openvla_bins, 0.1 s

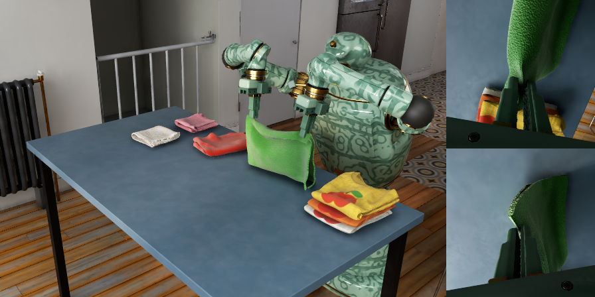R 104 -116 1674, -5 97 24, 76 -12 64, 3. L 253 -47 1514, -19 91 38, 76 -11 64, 8. Base. Camera 1553, 0 -92 -40

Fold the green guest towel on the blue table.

136 120 130 125 127 131 1 135 120 131 126 127 130 13 128 128 128
